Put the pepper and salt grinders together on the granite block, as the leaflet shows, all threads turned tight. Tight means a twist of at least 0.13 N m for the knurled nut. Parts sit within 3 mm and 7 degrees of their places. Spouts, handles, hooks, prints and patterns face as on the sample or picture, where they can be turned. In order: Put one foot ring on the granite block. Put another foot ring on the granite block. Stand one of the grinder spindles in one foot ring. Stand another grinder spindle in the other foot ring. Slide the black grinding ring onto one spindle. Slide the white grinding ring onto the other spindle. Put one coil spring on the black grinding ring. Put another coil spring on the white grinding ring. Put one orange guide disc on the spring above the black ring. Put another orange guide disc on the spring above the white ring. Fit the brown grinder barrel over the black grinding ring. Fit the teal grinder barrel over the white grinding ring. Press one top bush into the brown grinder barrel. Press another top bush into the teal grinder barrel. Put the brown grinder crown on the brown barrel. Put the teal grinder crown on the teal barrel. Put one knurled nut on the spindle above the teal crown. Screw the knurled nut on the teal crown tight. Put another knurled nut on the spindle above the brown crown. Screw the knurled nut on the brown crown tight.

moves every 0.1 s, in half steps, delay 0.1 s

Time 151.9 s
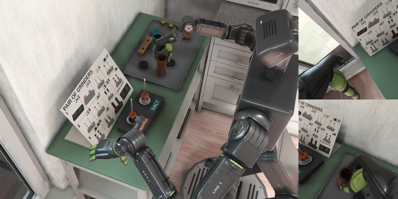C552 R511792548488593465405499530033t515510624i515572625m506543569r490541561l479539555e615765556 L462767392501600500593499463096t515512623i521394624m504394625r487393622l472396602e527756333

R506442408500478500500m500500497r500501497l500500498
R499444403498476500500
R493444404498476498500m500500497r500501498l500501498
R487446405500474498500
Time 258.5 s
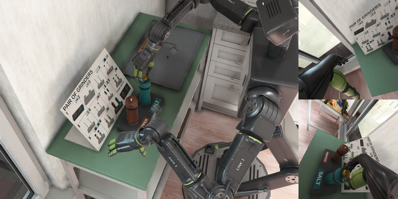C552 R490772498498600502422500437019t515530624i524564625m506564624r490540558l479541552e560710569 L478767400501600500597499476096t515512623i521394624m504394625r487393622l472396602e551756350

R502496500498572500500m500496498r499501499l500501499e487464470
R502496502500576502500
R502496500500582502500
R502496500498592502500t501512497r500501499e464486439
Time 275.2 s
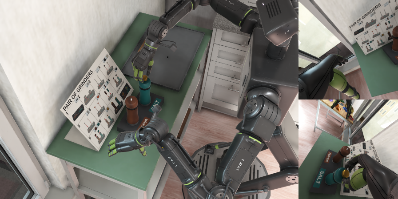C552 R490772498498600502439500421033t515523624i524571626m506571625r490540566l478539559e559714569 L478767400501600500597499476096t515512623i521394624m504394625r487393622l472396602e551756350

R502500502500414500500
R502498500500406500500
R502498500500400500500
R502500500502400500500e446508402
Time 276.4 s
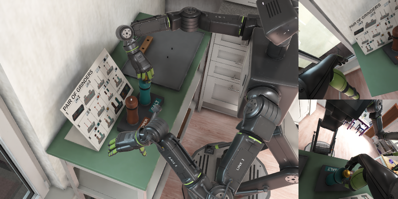C552 R491773498499600499567501426033t515523624i524571626m506571625r490540566l478539559e542725539 L478767400501600500597499476096t515512623i521394624m504394625r487393622l472396602e551756350

R502500500500506500500
R502500502500506502500t500505500i500494500m500495500
R504498504500510502500t500501500i500499500m501500500
R504496504500530500500t500505499i499497499m500498499r500500499e513496536
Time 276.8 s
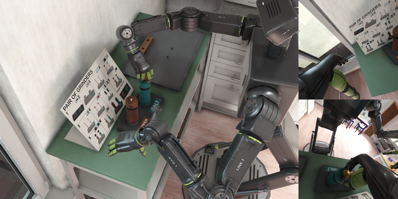C552 R490773497498600500564501424023t515527624i524565626m506566625r490540566l478539559e542726539 L478767400501600500597499476096t515512623i521394624m504394625r487393622l472396602e551756350

R504498502500552500500t501509497i499495498m500496498r500500497l501500497
R502498504500576502500t501508498m500497499
R502498504498596502500t501505499i500497499r500500497e548496594
R504498502498602502500t501506499i499496500r500500497l501501497
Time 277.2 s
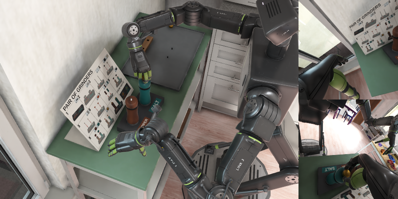C552 R490773498498600502532502405020t515530624i524564625m506565624r490540564l479539557e547726552 L478767400501600500597499476096t515512623i521394624m504394625r487393622l472396602e551756350

R506498502498598502500t501508498i499495499m499496499r500500497
R504498500498588502500t502510498i499494499r500500497l500501498e538454547
R502498500498578502500t502511497i499493498m500495498r500500497l500500498
R502498502500572502500t502512497l500500498
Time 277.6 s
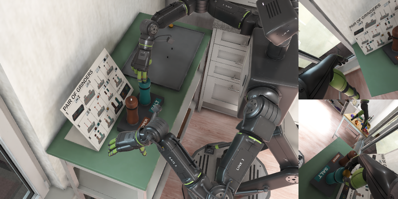C552 R490773498497600502461501408020t514530624i524564625m506565625r490540560l479540554e557719568 L478767400501600500597499476096t515512623i521394624m504394625r487393622l472396602e551756350

R502498502498570500500t502510497i499494498r500501498l500501498
R502498502498568500500t502511497i499493498
R504498500500568500500t502509497i499495498m499496499r499501498l500501499e494482488
R502496500500574500500t502507498m500498499r499501499l500501499
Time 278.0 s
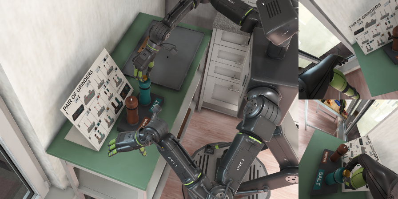C552 R490773498498600502420499440019t515530624i524564625m507564624r491541558l479541552e560709569 L478767400501600500597499476096t515512623i521394624m504394625r487393622l472396602e551756350

R500496500498580502500t502508498m500497499
R502496500500586502500t502509498r500502499
R502496500500596502500t502511497i499494498m500496498e460490439
R502496500500602502500t502512497m500495498
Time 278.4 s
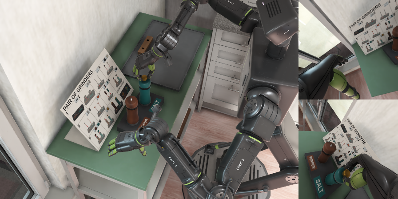C552 R491773498499600502400499495020t515530624i524564625m506565624r490542556l478542551e555707563 L478767400501600500597499476096t515512623i521394624m504394625r487393622l472396602e551756350

R502496500500604502500i499493499e455496416
R502496500500604502500
R502496500500604500500i499492498
R502496500498602500500e467520415
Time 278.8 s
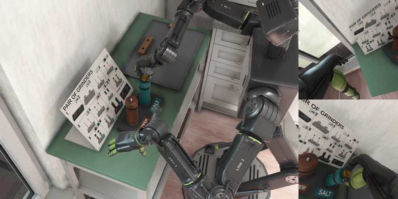C552 R491773497499600502425498566019t515530624i524564626m507564624r490543556l478542551e546707546 L478767400501600500597499476096t515512623i521394624m504394625r487393622l472396602e551756351

R502498500498600500500
R504496500500586500500e483514433
R504498500500562500500e488520452
R502496502500538502500
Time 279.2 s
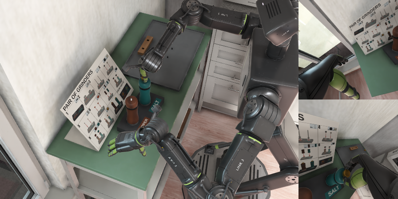C552 R491773497500600500488500599019t515530624i524563625m507564624r490543556l478542551e541711530 L478767400501600500597499476096t515512623i521394624m504394625r487393622l472396602e551756351

R504498504500516500500t502508498i498495498m499497499e496522490
hold
R502498502500500500500
R502496500i499495499
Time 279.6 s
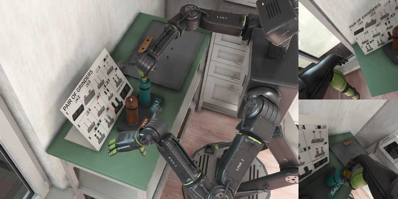C552 R491773497500600500505500600019t515530624i524564625m506565624r490543556l478542551e540715528 L478767400501600500597499476096t515512623i521394624m504394625r487393622l472396602e551756351

hold
hold
R504498502500498500500t501504499i500497499m500498499
R504496502500490500500t500501500i500499500m500499500
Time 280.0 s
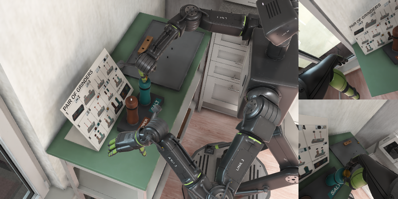C552 R491773497500600501506499600020t515530624i523564625m506565624r490543556l478542551e540715528 L478767400501600500597499476096t515512623i521394624m504394625r487393622l472396602e551756351

R502494502500470500500t500498500i500502500m500502500e506468510
R502494502500446500500t500496500i500504500m500504500
R504494504500422500500t500496500i500504500m500505500
R504496504500406500500i500504500m500503500r500499501l500499501
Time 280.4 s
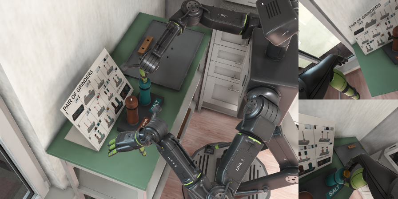C552 R491772497500600501483499598024t515527624i524566626m506567625r490543556l478542551e541710531 L478767400501600500597499476096t515512623i521394624m504394625r487393622l472396602e551756351

R502496504500400500500t500498500r500499502
R502498502500398498500t500498500m500501500r500498506l500498505
R504498502500396498500r500499504l500499504e537494579
R504498502500396500500
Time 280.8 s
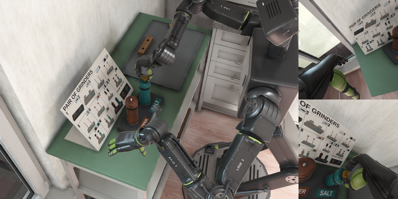C552 R491772497499600502420498560031t515524624i524570626m506570625r490541559l478540553e547707548 L478767400501600500597499476096t515512623i521394624m504394625r487393622l472396602e551756351

R502498504500398500500r500500502l501499503e545506576
R502498504500400498500
R502498502498410498500r500500502l501499503
R500498502498422500500r500500502
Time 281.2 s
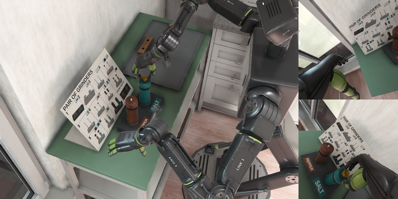C552 R491772498498600503401499487032t514523624i524570626m506571625r490541563l479539557e556707564 L478767400501600500597499476096t515512623i521394624m504394625r487393622l472396602e551756350

R500498502498428500500r500500502
R500500502500430498500r500500502
R500500504500430500500e498528504
R502498504500430500500
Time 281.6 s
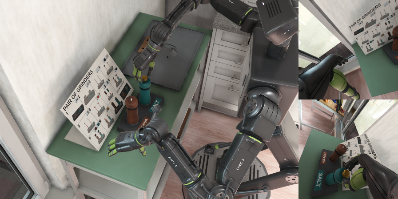C552 R490772498498600502424500435032t514523624i524570626m506571625r490541565l479538559e559712569 L478767400501600500597499476096t515512623i521394624m504394625r487393622l472396602e551756350

R502498502500426500500e481540485
R502498500500420500500m501500501
R502498500500414500500
R502500502500404498500e452530434
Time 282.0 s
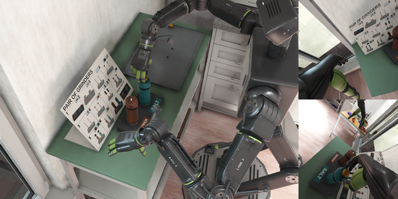C552 R490772498498600501469501405032t514523624i524570626m506571625r490541566l479538559e556720566 L478767400501600500597499476096t515512623i521394624m504394625r487393622l472396602e551756350

R502500500500400500500
R502498498500402500500
R504500500502416500500
R504502502502438500500
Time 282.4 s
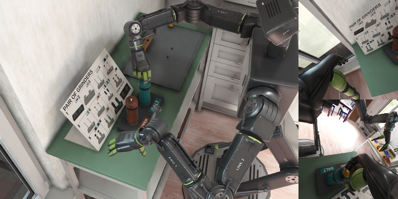C552 R490773498498600500540500408032t514523624i524570626m507571626r490541566l479538559e546725549 L478767400501600500597499476096t515512623i521394624m504394625r487393622l472396602e551756350

R504500504502462500500
hold
hold
R504498502500500500500
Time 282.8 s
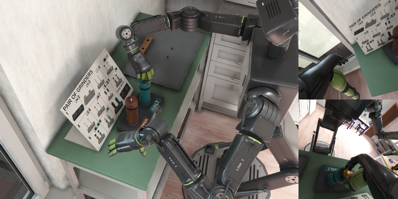C552 R490773497499600500567501425032t514523624i524570626m507571626r490541566l479538559e541725539 L478767400501600500597499476096t515512623i521394624m504394625r487393622l472396602e551756350

hold
hold
hold
R502498502500502502500t501504501i500494500m500494500
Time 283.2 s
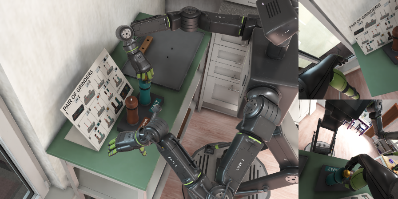C552 R491773498499600500567501426032t514523624i524570626m507571626r490541566l479538559e541725538 L478767400501600500597499476096t515512623i521394624m504394625r487393622l472396602e551756350

R502498502500506502500e500494504
R504498504500506500500t500505500i500494500m500494500
R504498504500510500500t500503499i500498499m500498499l500501500
R504498502500528500500t500508498i499496499m499496498r500500499l500501499
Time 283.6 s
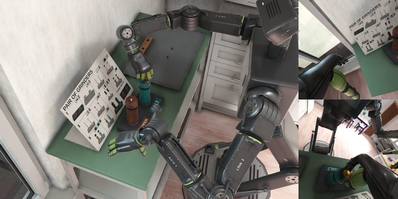C552 R490773498498600500565501424023t515527625i524565626m507565626r490541566l479538559e542724540 L478767400501600500597499476096t515512623i521394624m504394625r487393622l472396602e551756350

R502498502500550500500t501513496i499494498m499494497r500500497l500500498
R504498504500574502500t502514496i499492498m499493497l501500497e535496583
R504498504500592502500m500493498r500500497
R504498502498598502500r500500497l501501498
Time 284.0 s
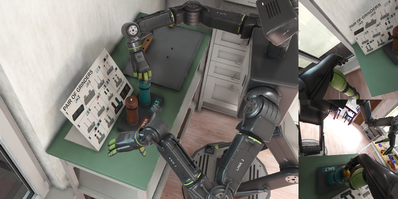C552 R490773498498600501533502406019t514530624i524564625m506564625r490541563l479539557e547724552 L478767400501600500597499476096t515512623i521394624m504394625r487393622l472396602e551756350

R504498502498598502500r500500497l500500498e547476568
R504498500498590502500r500500497l500500498e540452549
R502498500500580502500
R502498502500574502500t502512497m500495498r500501497l500501498e518436509
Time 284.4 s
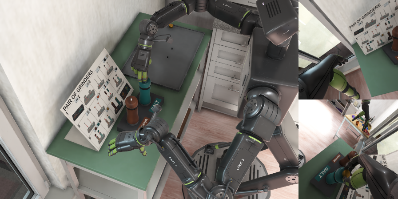C552 R490773498498600501463501407019t515529624i524563625m506563625r490541560l479539554e557718567 L478767400501600500597499476096t515512623i521394624m504394625r487393622l472396602e551756350

R502496502498568502500
R504496502498566500500t502511497i499494498l500501498
R504498500500566500500t502510497r499501499e495474486
R502498500500572502500t502510498r499501499l500501499
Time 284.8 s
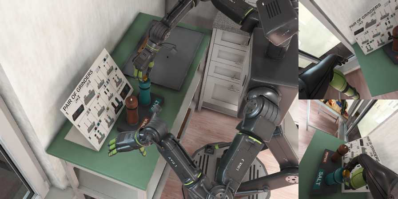C552 R490773498498600502421499438019t515529624i524563625m506563625r490541557l479540552e560705567 L478767400501600500597499476096t515512623i521394624m504394625r487393622l472396602e551756350

R502496502498576502500
R502496500498584502500t502511497r500501499
R500496500500594500500
R500496498500598500500t502510498i499495499m500496499
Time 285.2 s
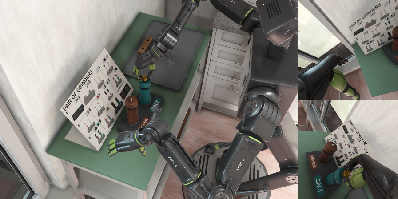C552 R491773498498600502400498490019t515529624i524563625m507563625r490542556l478541551e556703562 L478767400501600500597499476096t515512623i521394624m504394625r487393622l472396602e551756350

R502496498500600502500e457494420
R502496500500600502500
R502496502500600502500t502508498i499496499
R504498500498596500500t502506499m499497499e469514421
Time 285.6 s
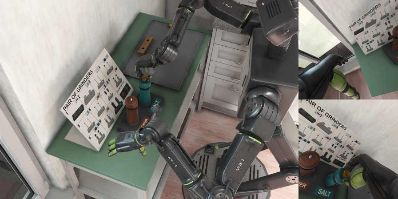C552 R490773497499600502420498560019t515529624i524564625m507564626r490543556l478541551e547702546 L478767400501600500597499476096t515512623i521394624m504394625r487393622l472396602e551756350

R504498500498592500500t502504499i499497499m499498499r500500501l500500501
R502496500500574500500t502503499m500498499r500499502
R502498500500552500500i499498499r500499502l501499502
R504498502500530500500t501505499i499497499r500499502l501499502
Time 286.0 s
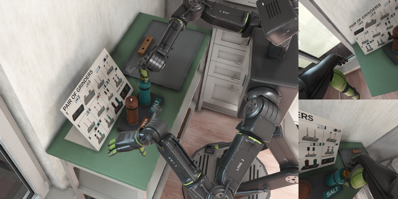C552 R491773497499600501474499597020t515528624i524564625m506564626r490542557l478542552e542706532 L478767400501600500597499476096t515512623i521394624m504394625r487393622l472396602e551756351

R504496502500512500500t501508498i499496499m500497498r500500501
Rt502511497i499494498m500495498r500501499l500500499
Rt502512497i499493498l500501498
Rt502511497i499494498
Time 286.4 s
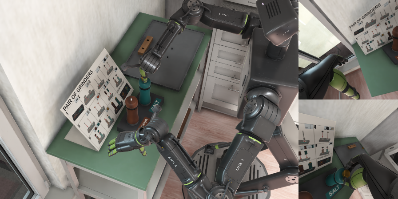C552 R491773497500600501488499599019t515529624i523564625m507563625r490542558l478541553e541708529 L478767400501600500597499476096t515512623i521394624m504394625r487393622l472396602e551756351

R502498502500498500500t501505499i500497499m500498499l500500501
R502498502500494500500t500499500i500501500m500501500r500499501
R504496502500478500500t500497500i500503500m500503500
R504494502500456500500t500495500i500505500m500505500
